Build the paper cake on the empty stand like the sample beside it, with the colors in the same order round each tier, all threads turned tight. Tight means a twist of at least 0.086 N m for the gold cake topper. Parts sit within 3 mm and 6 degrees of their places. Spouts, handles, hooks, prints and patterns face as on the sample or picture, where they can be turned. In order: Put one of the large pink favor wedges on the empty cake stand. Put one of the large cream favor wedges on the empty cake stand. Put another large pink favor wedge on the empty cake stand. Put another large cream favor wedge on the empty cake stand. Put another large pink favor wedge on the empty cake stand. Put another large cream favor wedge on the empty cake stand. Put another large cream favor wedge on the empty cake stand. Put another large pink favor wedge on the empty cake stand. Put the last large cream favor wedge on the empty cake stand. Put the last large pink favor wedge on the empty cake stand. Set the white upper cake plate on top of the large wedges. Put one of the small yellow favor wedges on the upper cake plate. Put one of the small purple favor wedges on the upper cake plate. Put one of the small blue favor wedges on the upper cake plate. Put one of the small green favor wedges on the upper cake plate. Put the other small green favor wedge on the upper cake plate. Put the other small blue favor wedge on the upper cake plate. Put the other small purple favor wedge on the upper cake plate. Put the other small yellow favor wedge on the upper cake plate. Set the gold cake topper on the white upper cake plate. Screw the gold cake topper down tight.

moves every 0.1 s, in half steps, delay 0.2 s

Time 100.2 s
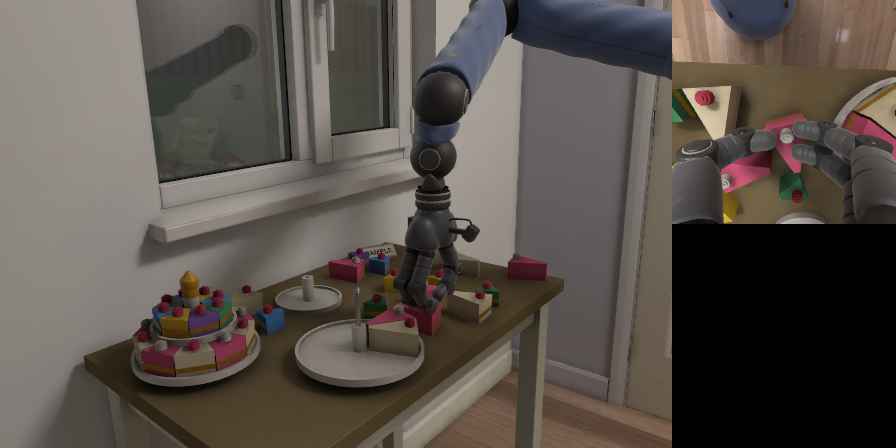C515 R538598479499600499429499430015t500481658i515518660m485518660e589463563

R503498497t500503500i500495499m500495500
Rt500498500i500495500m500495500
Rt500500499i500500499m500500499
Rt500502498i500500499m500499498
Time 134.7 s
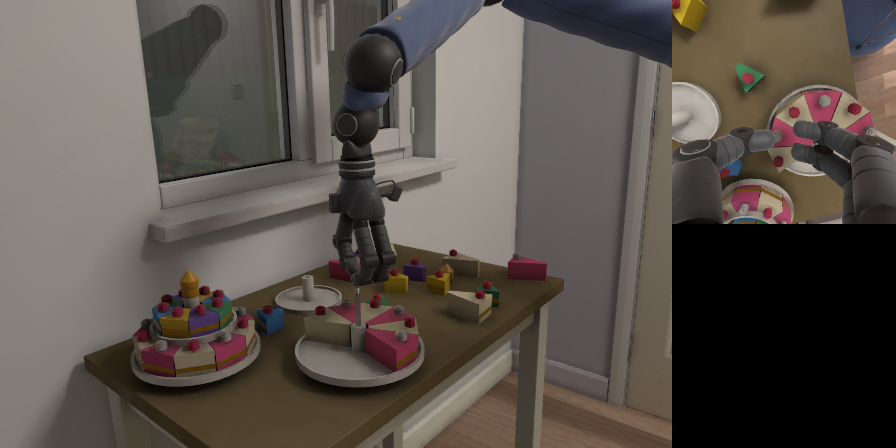C515 R509581473499600499540499409019t500478659i515520660m485520660e578449541

R606512532501508499500e550508566
R609514533501510499500e551512564
R608516534500510497500e551514561
R605518534500508497500e551516559
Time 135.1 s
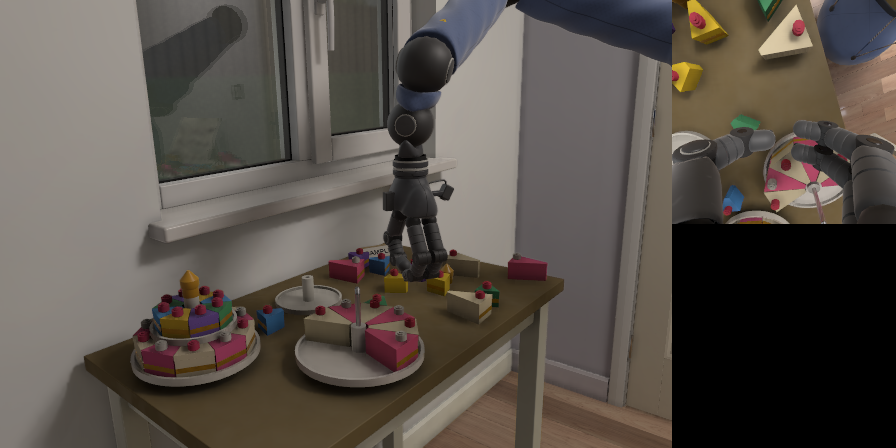C515 R531584480499600499535499406019t500478659i515520660m485520660e590448556

R602520531500506497500e552518556
R590522526500506497500e543524550
R571524521e534540548
R546522512501504499500e520548542
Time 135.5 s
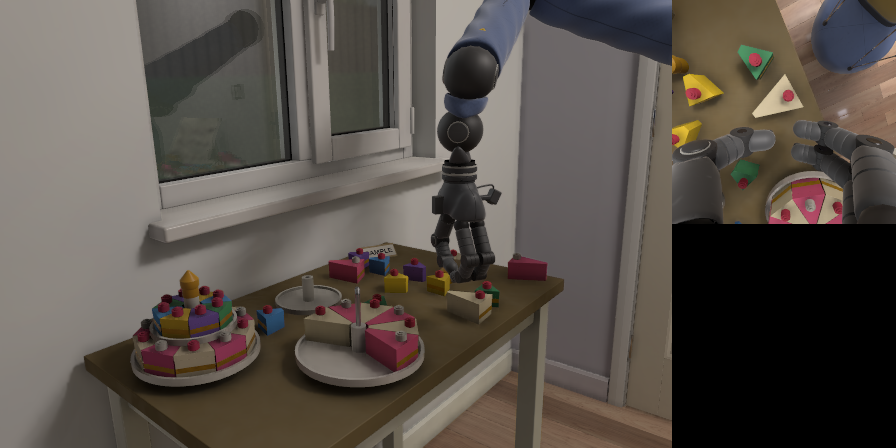C515 R553588487499600499529499404019t500478659i515520660m485520660e602451568

R524516505e509542527
R508508500
hold
hold
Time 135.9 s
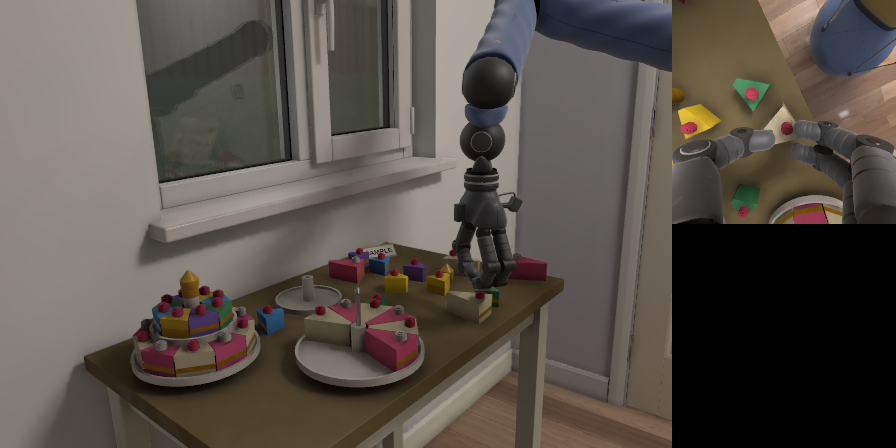C515 R562593489500600499527499404019t500478659i515520660m485520660e606458576

R503498497
hold
R501498499
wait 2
R500504497
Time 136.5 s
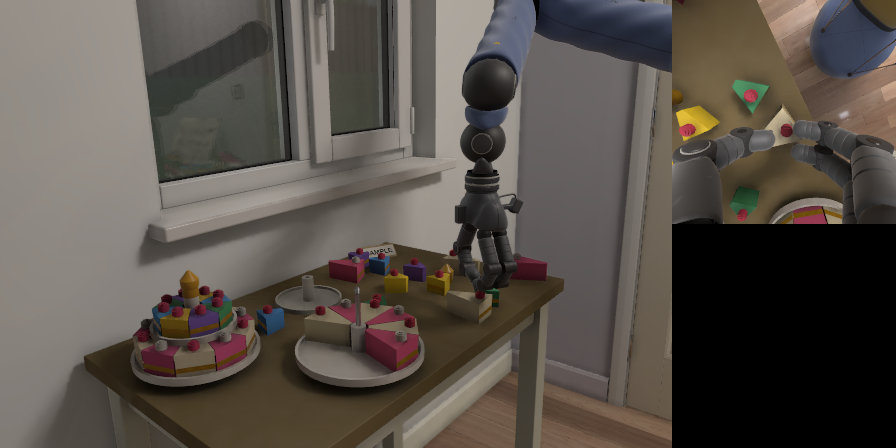C515 R562593489500600499527499404019t500478659i515520660m485520660e606459576

R500512497
R500522497
R501526499t500505500i500495500m500496500
R503520497t500506500m500495500
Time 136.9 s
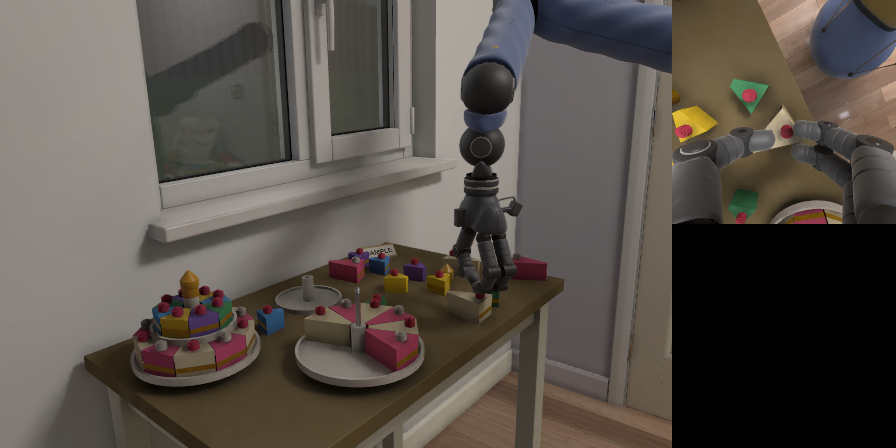C515 R562595489500600499527499404019t500478659i515520660m485520660e605460576

R503510497i500495500m500495500
Rt500504500i500494500m500495500
Rt500503500i500495500m500495500
Rt500498500i500500499m500498500
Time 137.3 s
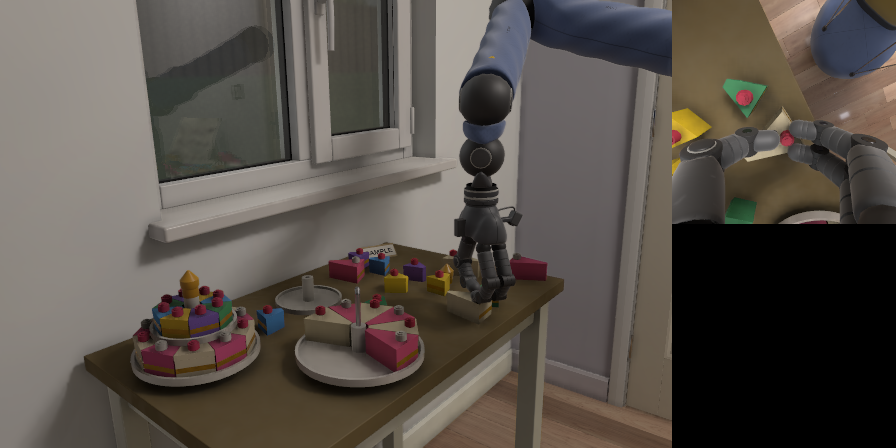C515 R562599489500600499527499404008t500484659i515514661m485515660e603463576

Rt500500499i500499499m500499499
Rt500502498i500497498m500498498
Rt500504498
Rt500502499i500498499
R500488497t500503499i500497499m500497499
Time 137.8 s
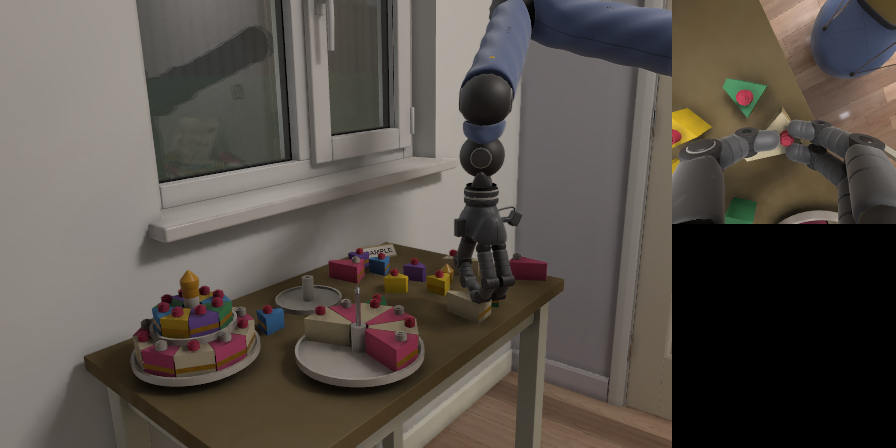C515 R562599489500600499527499404007t500484658i515513660m485513660e604463576

R500474497
R496454490
R487438480500502500500e507464490
R469432461500506500500e488456470
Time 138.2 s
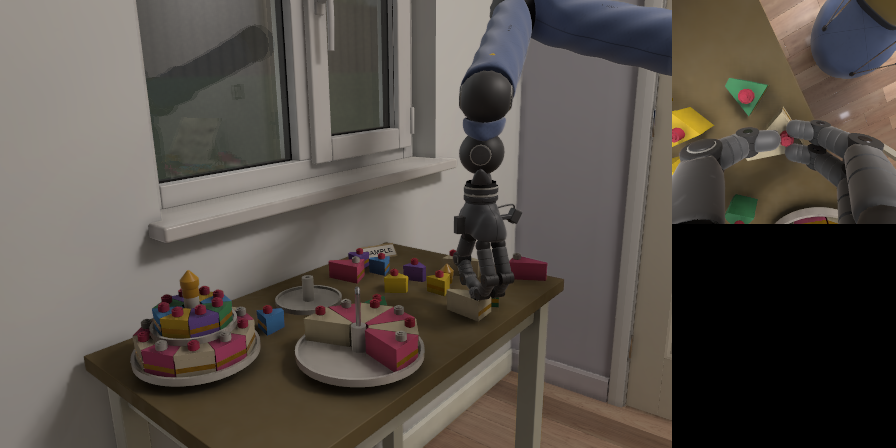C515 R562597489500600499527499404005t500484658i515512660m485512660e604462576

R453436443500512500500e468458453
R438446427500516500500e447468437
R432460418500520500500e438478430
R430472415500526500500e435490430
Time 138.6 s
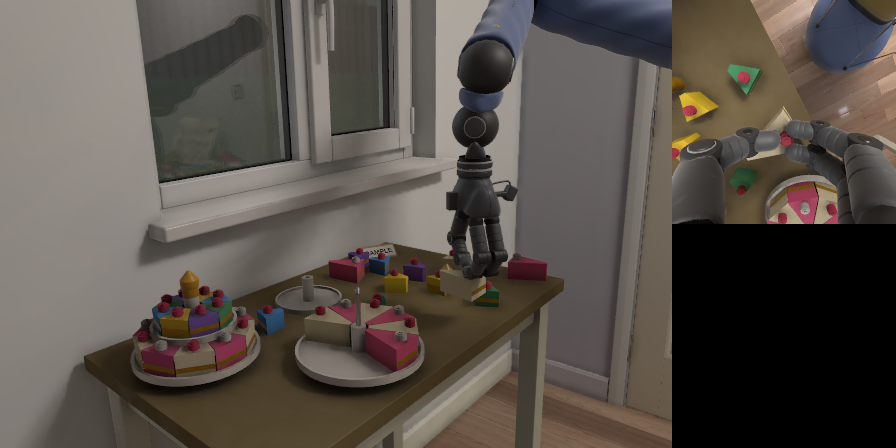C515 R555584482500600499522499403005t500484658i515512660m485512660e601453569

R430478415500530500500e435500430
R428482414500534500500t500504498i500496499m500497499e436504428
R428486414499536501500i500496498e441502424
R428492414499536501500t500505498m500496498
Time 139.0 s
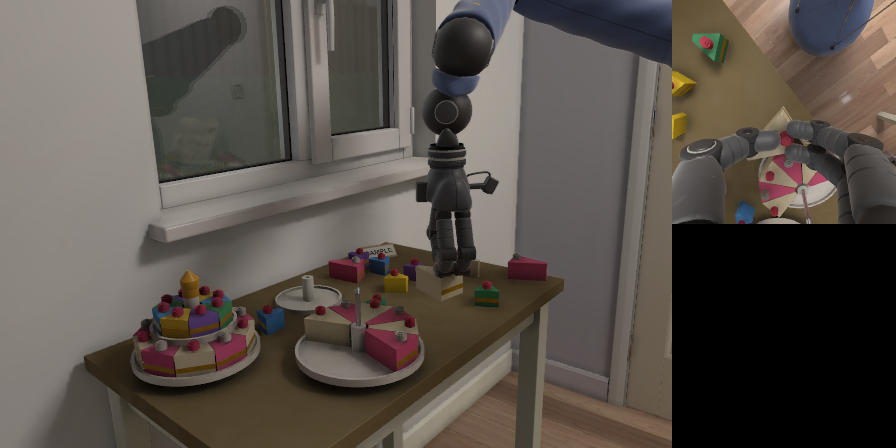C515 R540577465500600499504499400005t500484658i515512660m485512660e587449553

R428494414499534501500i500496498
R428498414500528503500
R431504417500524503500e448518417
R441512427500520503500e455520425
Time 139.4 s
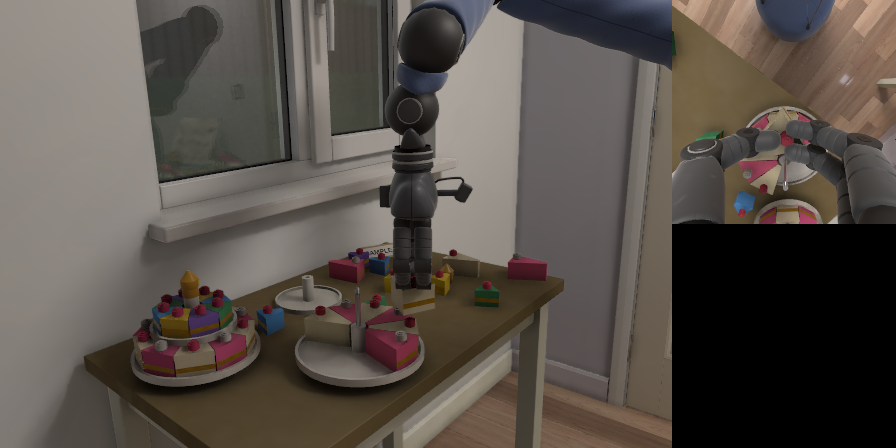C515 R524576447501600499478499402004t500485658i515511660m485512660e574450536

R451516441500516503500e464524441
R472520464499510501500
R488518481499506501500
R497510494
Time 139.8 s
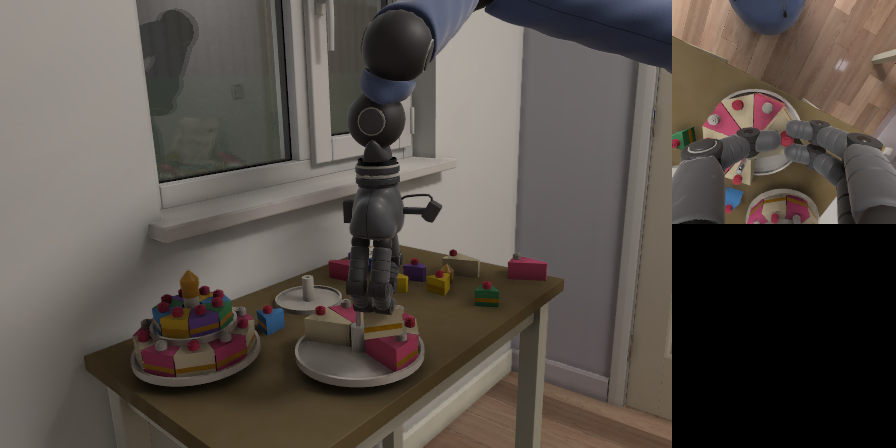C515 R510579431500600499462499407004t500485658i515511660m485512660e563455518

hold
hold
hold
R501498499
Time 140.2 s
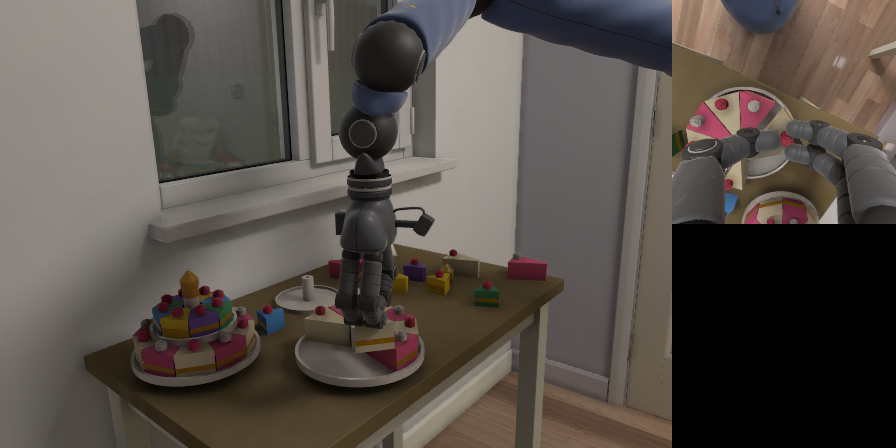C515 R508581430500600499461499408004t500485658i515511660m485512660e562457517

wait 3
R503506500504500499500
R503518503509500498500
R501534504510502499500
R501544507508502500500
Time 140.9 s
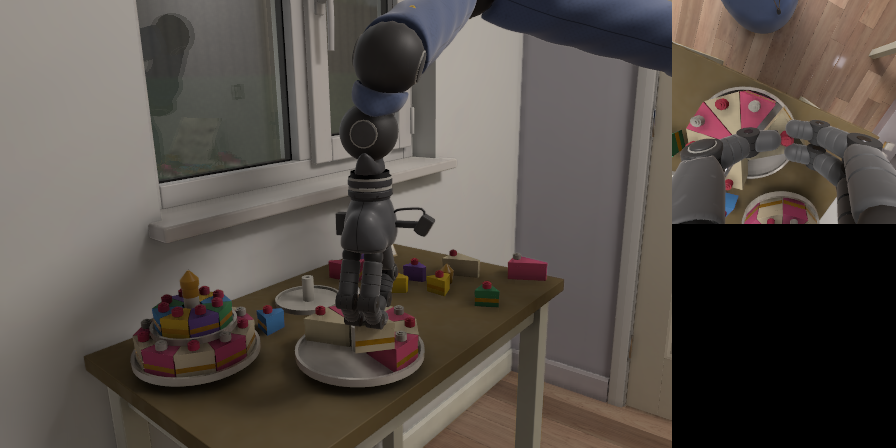C515 R509582430500600500461501408004t500485658i515511660m485512660e561457515

R502540511
R502528509e494516500
R503518503500500500500t500502498i500499499m500499499
R501510499t500498500i500504500m500504500
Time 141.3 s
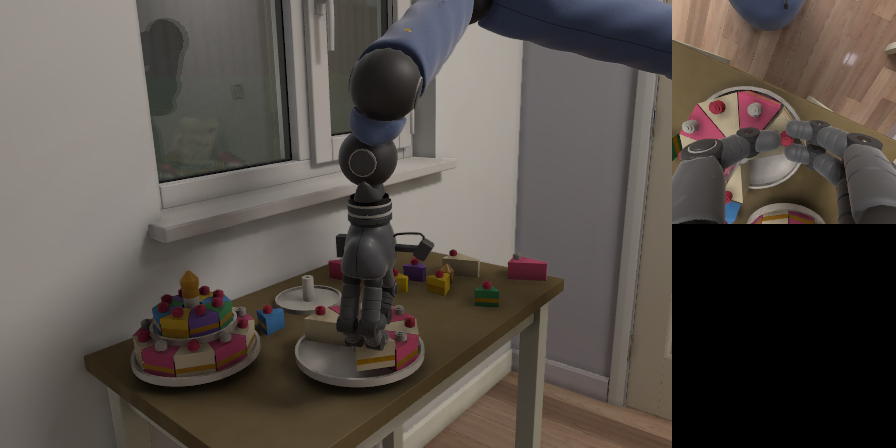C515 R509591433501600505460505409004t500485659i515511660m485512660e559461514

Rt500496500i500507500m500506500
Rt500496500i500507500m500506500
R501498499t500497500i500505500m500505500
Ri500502500m500502500
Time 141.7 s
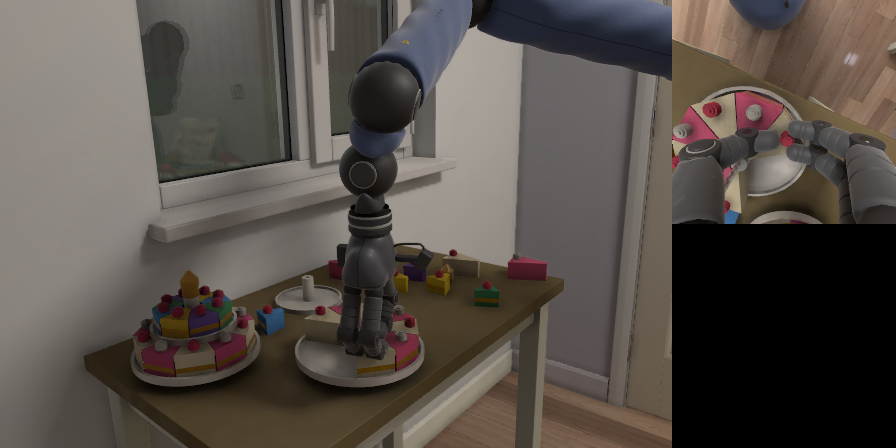C515 R509593433501600505460505409011t500482658i515516660m485516660e559462513

hold
hold
R500488497
R503476500t500498500i500501500m500501500
R510462507
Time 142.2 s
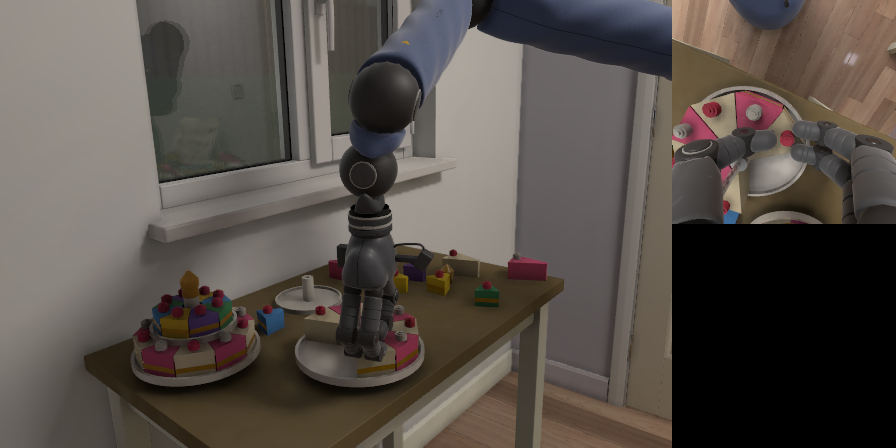C515 R509593433501600505460505409016t500480658i515519660m485519660e559462513

R520456519
R535460541
R553470563500498500500e538478571
R563482580e546482585
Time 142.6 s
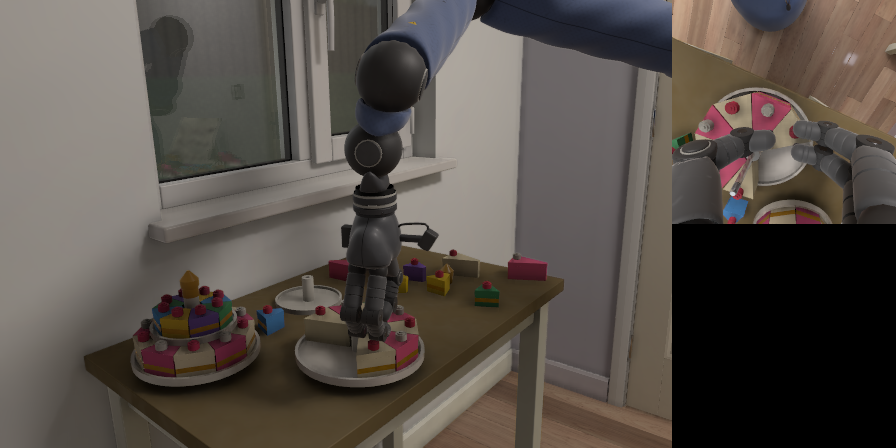C515 R513585438501600505460505409019t500478658i515520660m485520660e563457520

R567490585e550488590
R569496583499498499500e553496590
R569500583e556502590
R569500586501496499500e560504589
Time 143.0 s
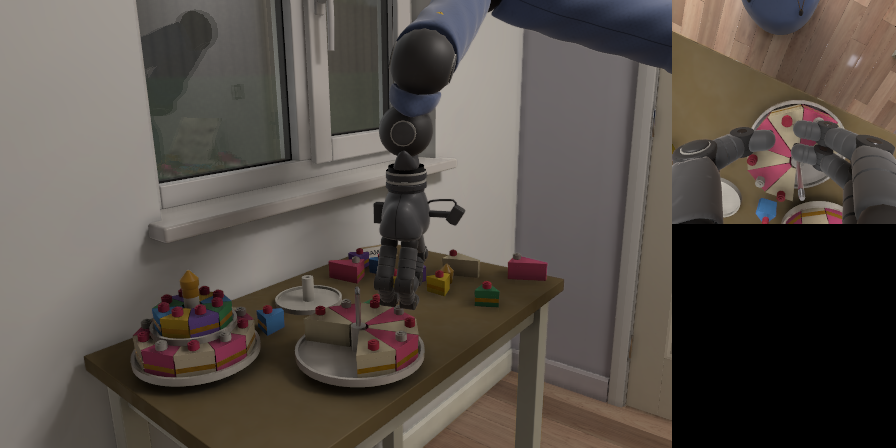C515 R527583455500600504461504408019t500478658i515520660m485520660e574454539

R570502585501496499500e563504586
R570502585499496499500e570508588
R569502586499496499500e576510588
R570504585499496499500e580514587
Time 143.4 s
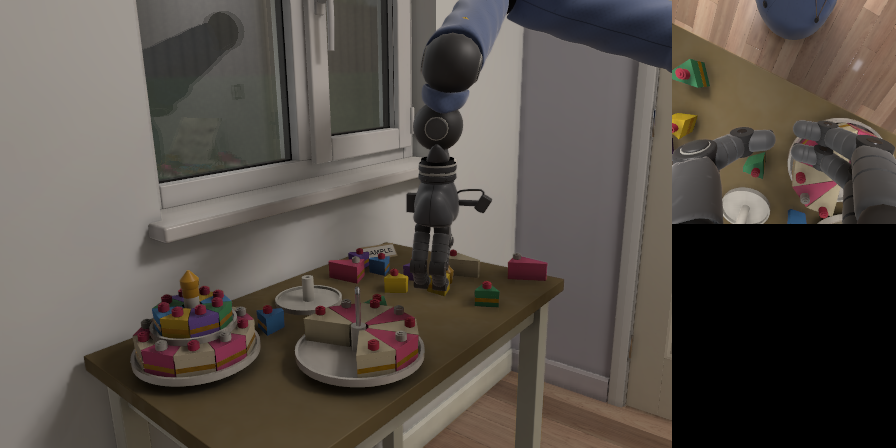C515 R540583471500600503463503407019t500478658i515520660m485520660e585454553

R569502583499496499500e586516584
R569502586499496499500e593520583
R569502586500494500500e599522580
R570502585500494500500e603524576
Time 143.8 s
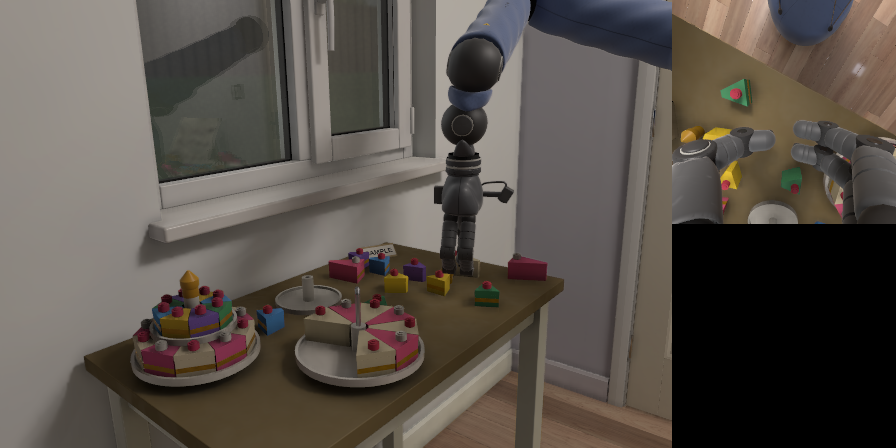C515 R557585492500600501467501406019t500478658i515520660m485520660e608457576

R569504583500496500500e609530574
R569504586499496499500e616534570
R570504585499496499500e621542566
R570504585e624544560
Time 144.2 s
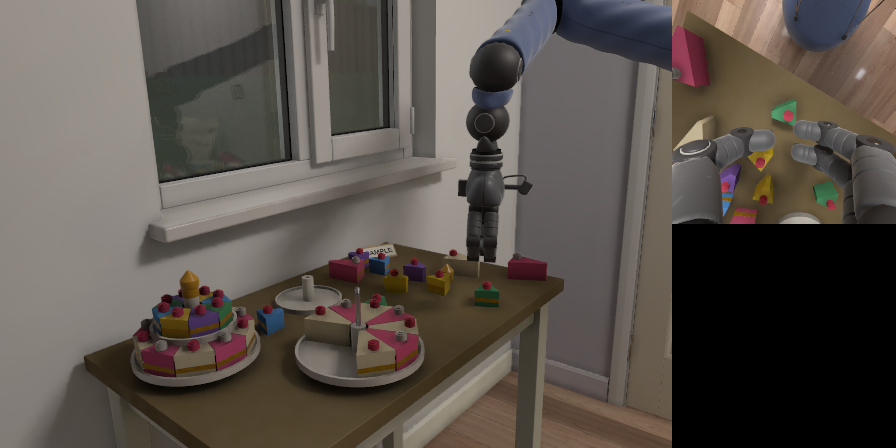C515 R570586509499600500470500405019t500478658i515520660m485520660e625460588

R569504583501498499500e625550553
R567508585501496499500e627556546
R565510582e626562539
R557514570e609562530
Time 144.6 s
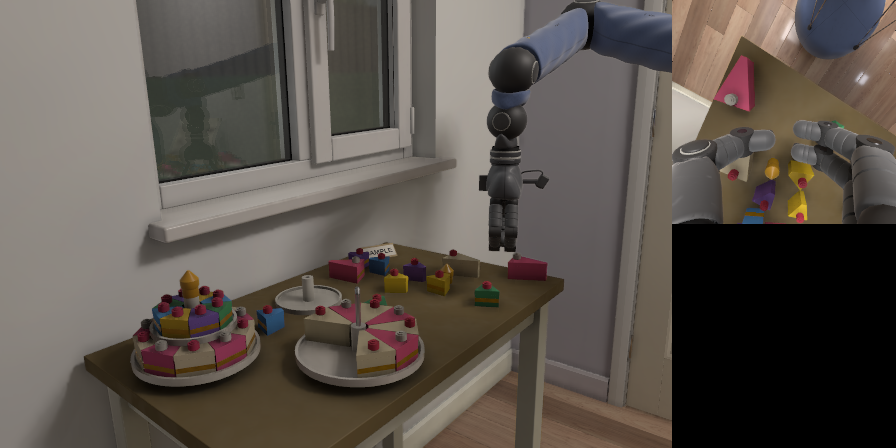C515 R585587527499600498472498404019t500478658i515520660m485520660e652470601

R546516556e587556520
R530516535501498499500e556536511
R516512518
R505506506
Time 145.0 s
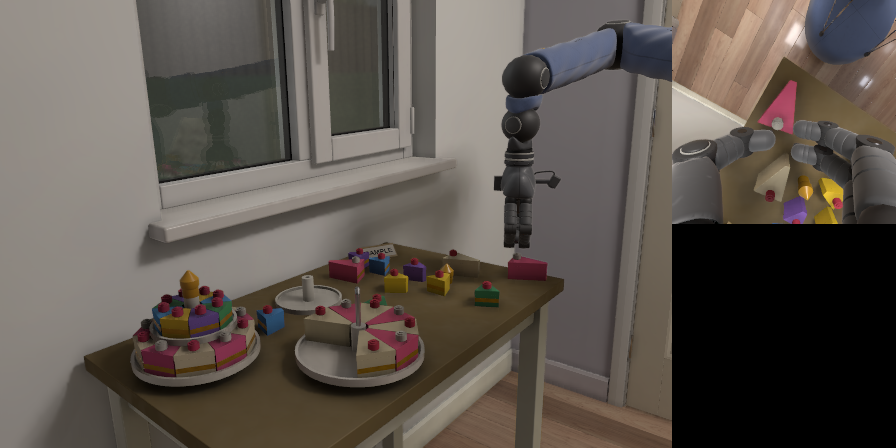C515 R596591541500600498473498404019t500478658i515520660m485520660e676482607

hold
hold
hold
hold
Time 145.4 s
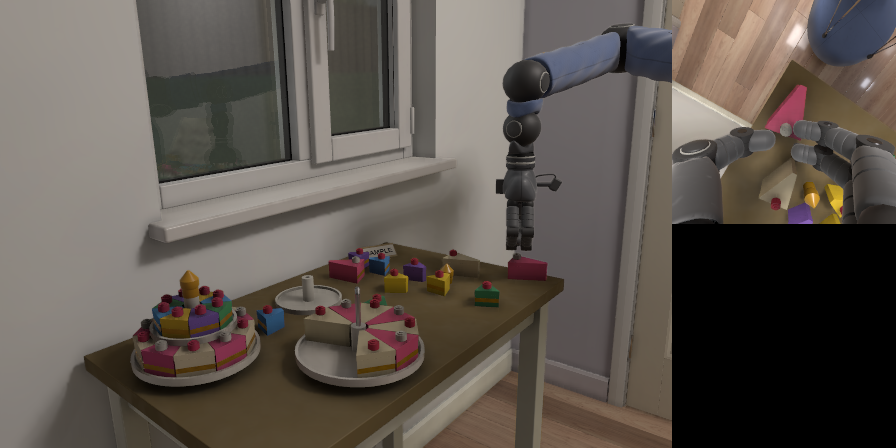C515 R597593543500600498474498403019t500478658i515520660m485520660e679484608

R501504499
R500514497
R500522497
R500524497t500505500i500496500m500496500
R501520499501502501500t500506500i500495500m500495500
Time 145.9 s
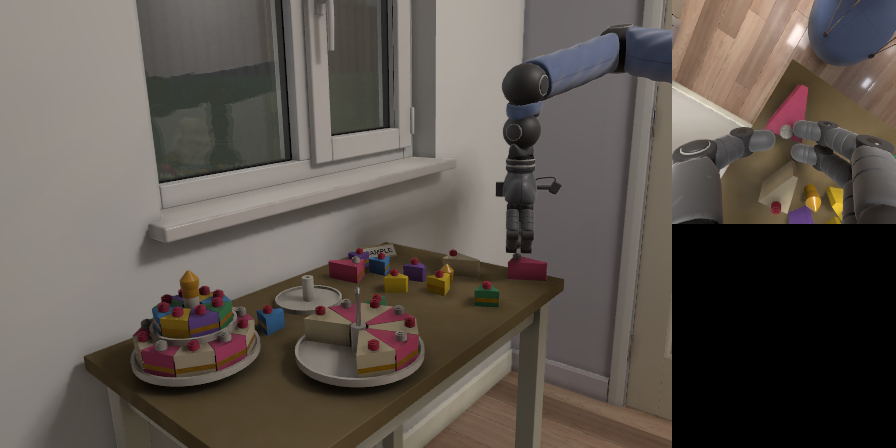C515 R597595543500600499474499403019t500478658i515520660m485520660e679485608

R501510499i500495500
R503502497t500503500i500495500m500495500
Rt500503500i500495500m500495500
Rt500498500i500501500m500495500
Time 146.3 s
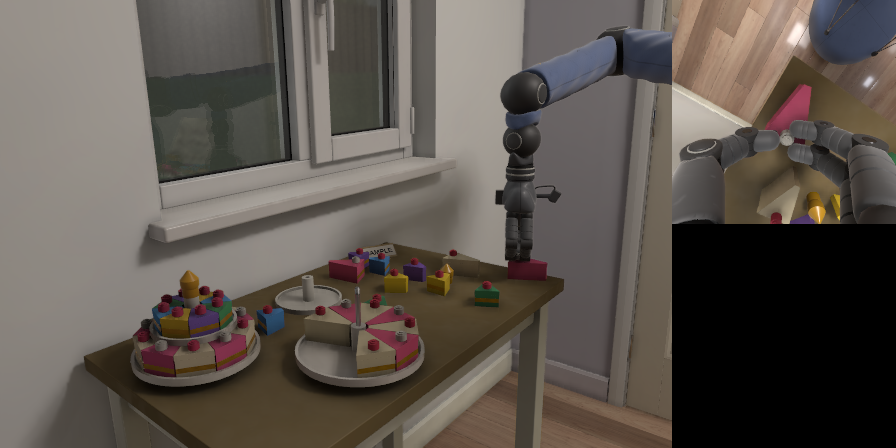C515 R597599543500600499473499404009t500484658i515515660m485515660e678486608

Rt500499499i500499499m500500499
Rt500502499i500498499m500500499
Rt500504498i500497499m500499499
Rt500503499m500499499
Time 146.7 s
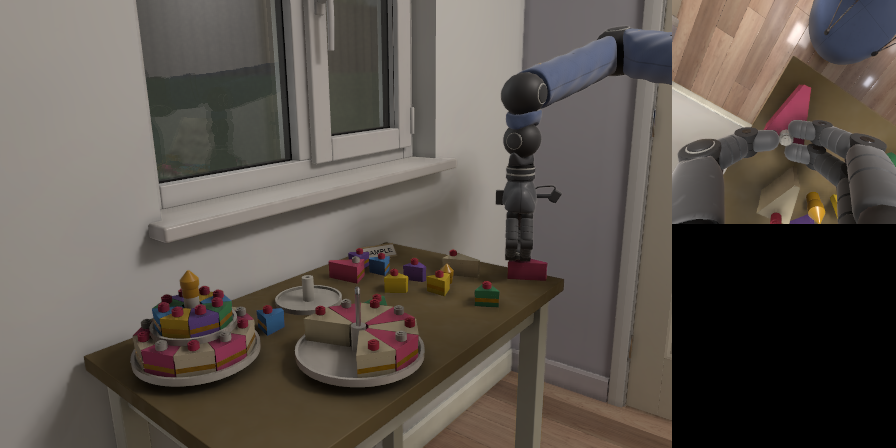C515 R597599543500600499473499404008t500483658i515514660m485512660e678486608

Rt500503499i500497499m500498499
R500496497
R500488497
R500476497
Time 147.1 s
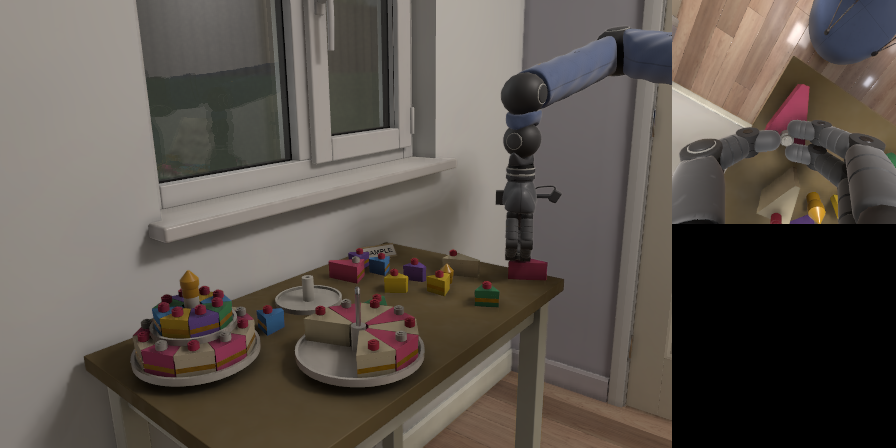C515 R597599543500600499473499404006t500485658i515513660m485512659e678486608

R492458491
R475444482501498499500e476466495
R449440465e438444486
R428446452500498500500e412436475
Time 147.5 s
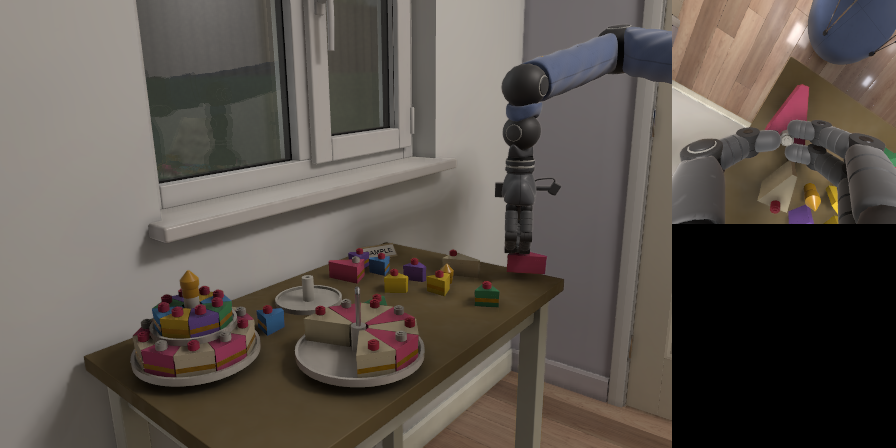C515 R595592541500600499474499403005t500485658i515513660m485512659e675482607

R416458444500496500500e399440471
R413470441500494500500e399446468
R412478440499494501500e398456461
R410482441499492501500i500496498m500498499e401462458
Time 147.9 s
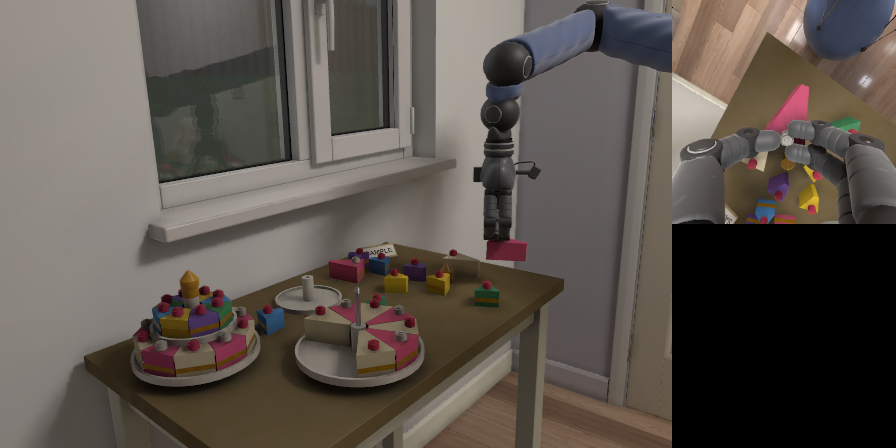C515 R580583532500600500476500403005t500485658i515513660m485512659e659471603

R409486440499490501500t500504498m500497499
R410488438499490501500i500495498
R410490438499490501500
R409490440499488501500t500504498m500497499e412480446
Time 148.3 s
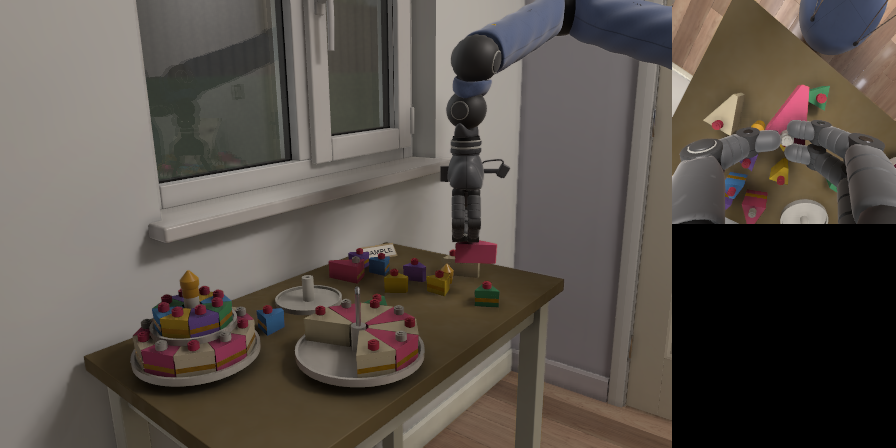C515 R560581520500600499482499402005t500485658i515513660m485512659e636461593

R409490440500486503500
R410488438501484501500
R409490440499484501500
R409488440499484501500e423492438
